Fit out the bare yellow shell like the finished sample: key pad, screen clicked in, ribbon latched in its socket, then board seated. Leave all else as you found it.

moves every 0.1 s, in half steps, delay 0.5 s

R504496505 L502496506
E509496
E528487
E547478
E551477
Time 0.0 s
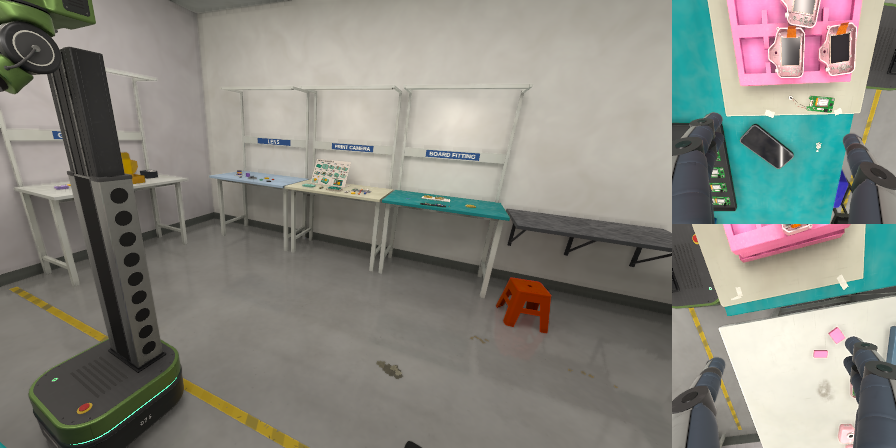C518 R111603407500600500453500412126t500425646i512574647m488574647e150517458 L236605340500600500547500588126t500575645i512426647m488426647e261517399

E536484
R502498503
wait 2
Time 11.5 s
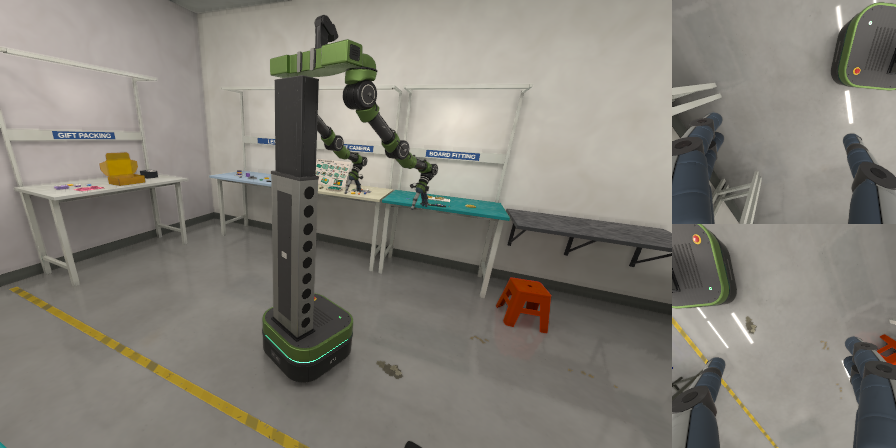C518 R643603682500600500571500571126t500425646i512574647m488574647e590517645 L543605783500600500429500430126t500575645i512426647m488426647e503516735

B542481510
B540482509
B538483508
B535484508
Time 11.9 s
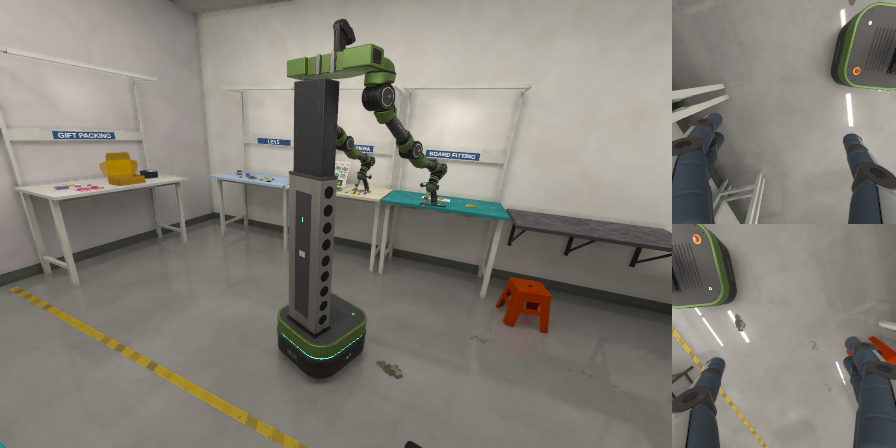C518 R663603696500600500569500573126t500425646i512574647m488574647e611517657 L560605793500600500431500427126t500575645i512426647m488426647e520516744

B533485508
B531486507
B528487507
B525488506
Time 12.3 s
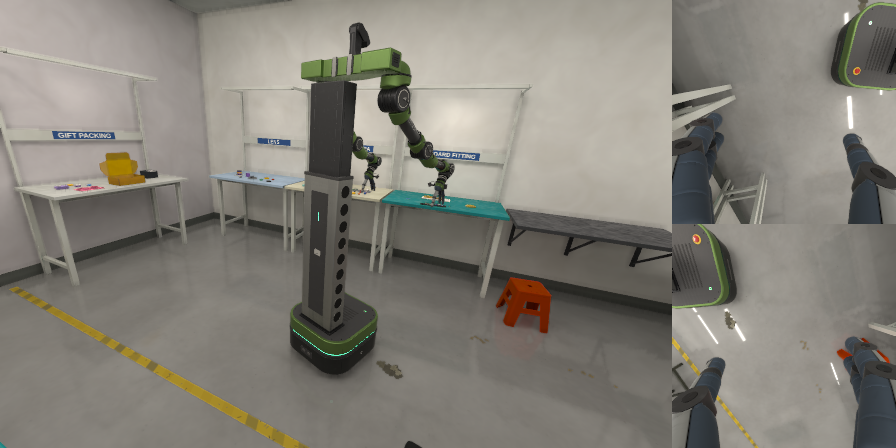C518 R679603708500600500566500575126t500425646i512574647m488574647e628517668 L573605803500600500433500425126t500575645i512426647m488426647e535516752

B523489505
B520490504
B517492504
B514494504
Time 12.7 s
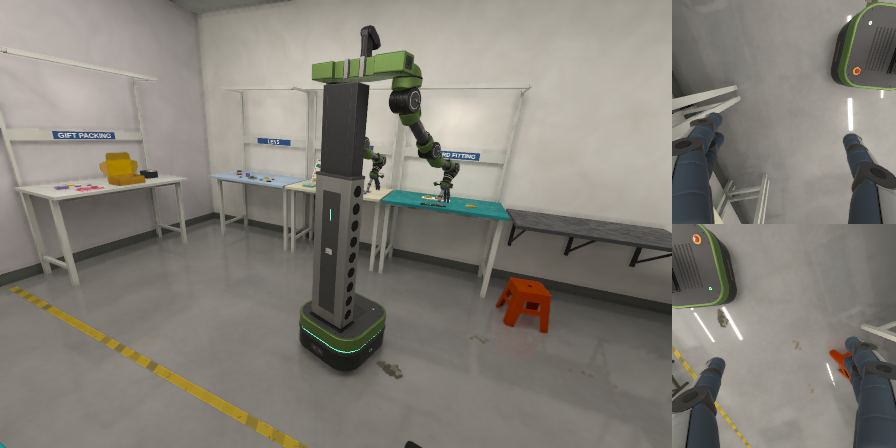C518 R691603718500600500565500576126t500425646i512574647m488574647e642517676 L583605810500600500435500424126t500575645i512426647m488426647e547516758

B512495503
B509496502
B505497501
hold
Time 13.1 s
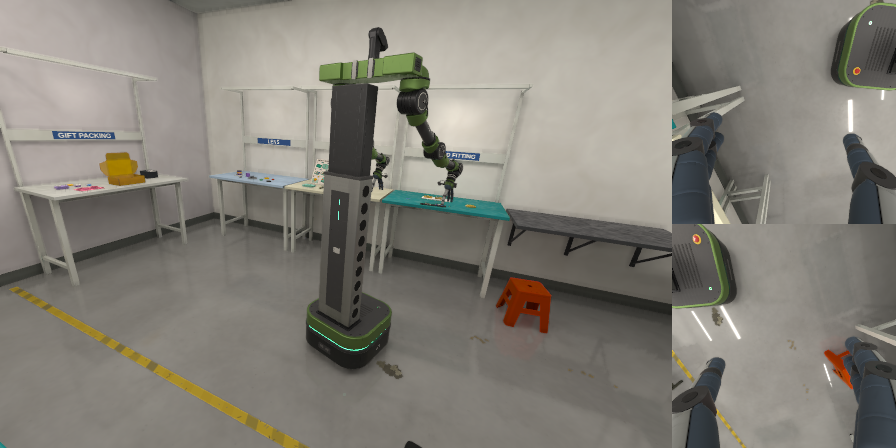C518 R700603724500600500564500577126t500425646i512574647m488574647e650517682 L590605815500600500436500423126t500575645i512426647m488426647e554517763

B501499500
B504498501
B507497502
B510496502
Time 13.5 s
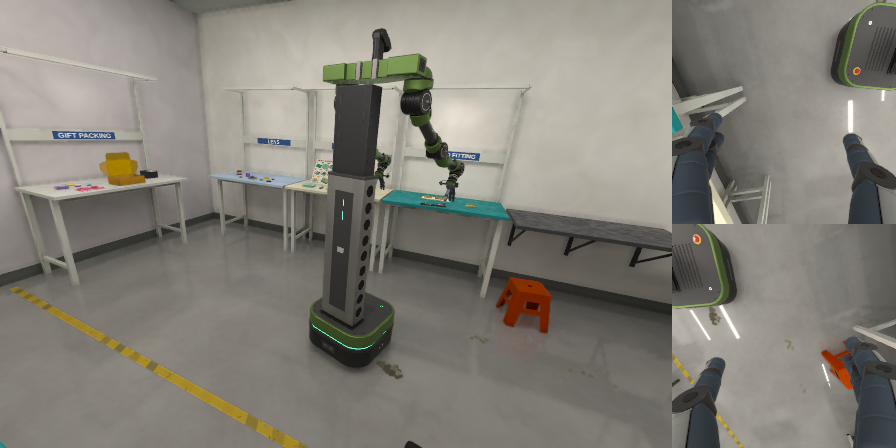C518 R703603727500600500563500578126t500425646i512574647m488574647e654517684 L593605817500600500437500422126t500575645i512426647m488426647e557517765

B513494502
B516493503
B518491505
B521490505
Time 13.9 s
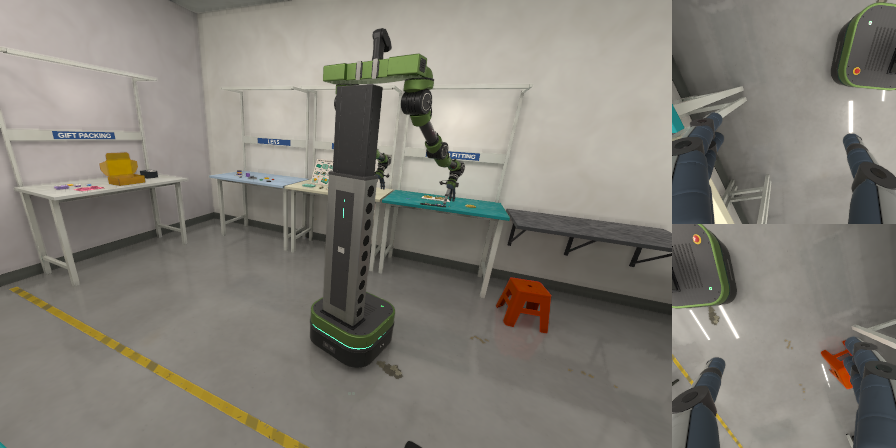C518 R704602728500600500563500578126t500425646i512574647m488574647e656517686 L593605817500600500437500422126t500575645i512426647m488426647e559516766

B523489505
B526488506
B529487507
B532486507
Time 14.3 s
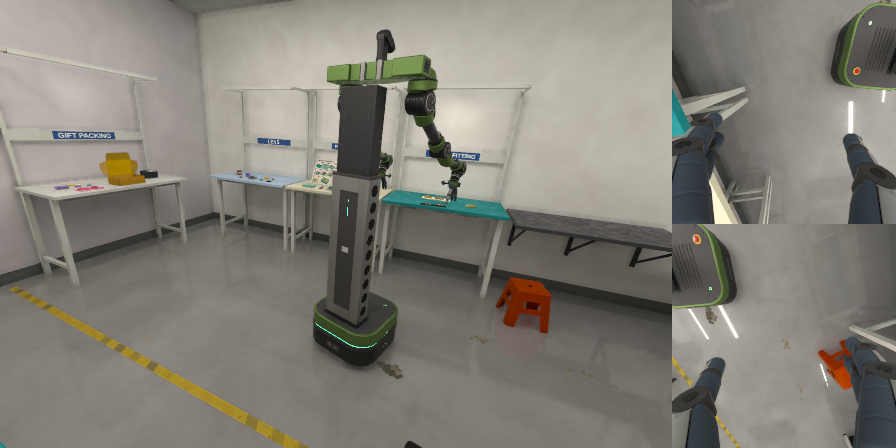C518 R710603733500600500562500578126t500425646i512574647m488574647e662517690 L599605822500600500438500422126t500575645i512426647m488426647e564516769

B534484507
B536483508
B538482508
B540482509
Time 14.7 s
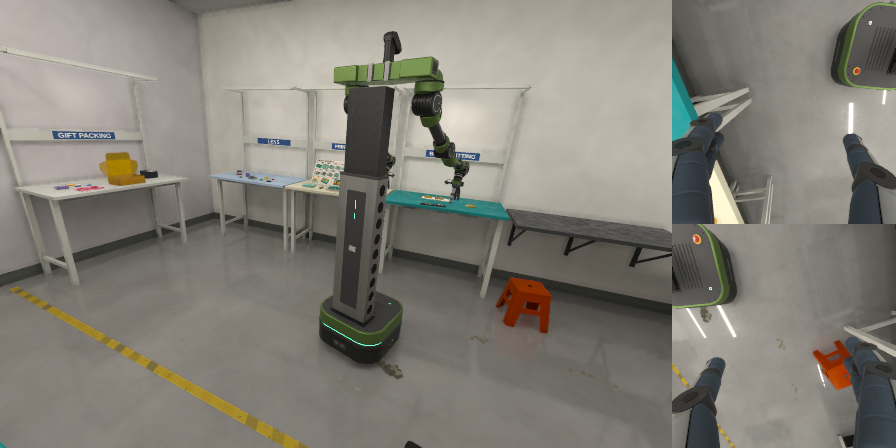C518 R719603741500600500561500579126t500425646i512574647m488574647e673517698 L607605828500600500439500421126t500575645i512426647m488426647e573516775

B542481509
B544480510
B546479510
B547478511
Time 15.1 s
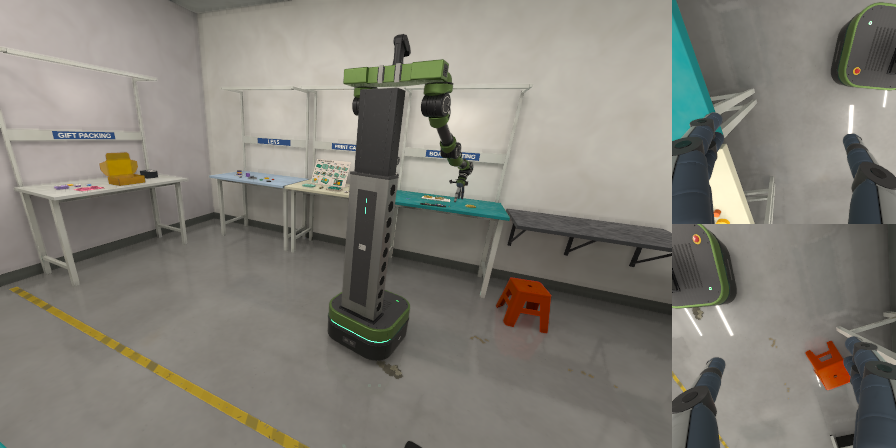C518 R731603752500600500559500581126t500425646i512574647m488574647e683517706 L617605836500600500441500419126t500575645i512426647m488426647e583516781

B548478511
B549477511
B551477511
B552476511
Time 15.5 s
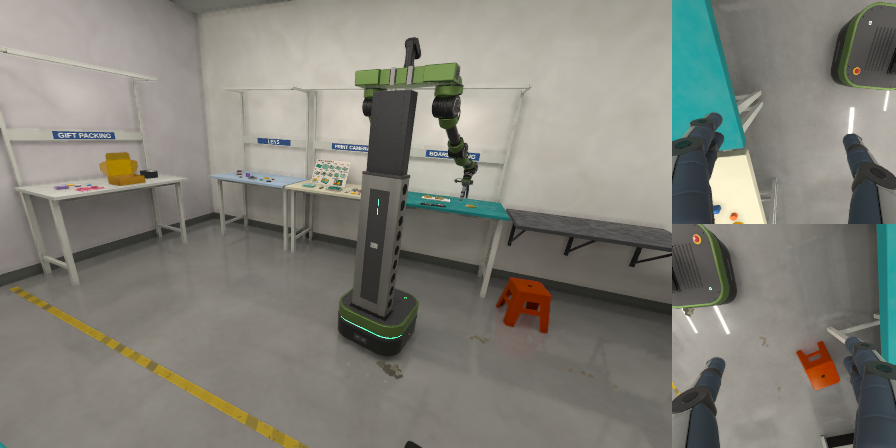C518 R749603768500600500556500583126t500425646i512574647m488574647e704517722 L632605849500600500444500417126t500575645i512426647m488426647e601516794

B552476511
B552476512
B553476512
B553476512
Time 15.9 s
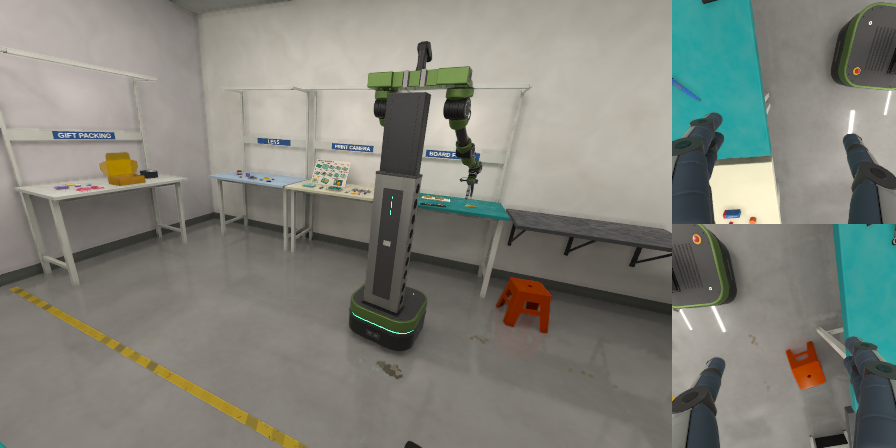C518 R767603786500600500553500585126t500425646i512574647m488574647e723517738 L647605862500600500446500416126t500575645i512426647m488426647e618516806

B553476512
B553475512
B553475511
B553476511
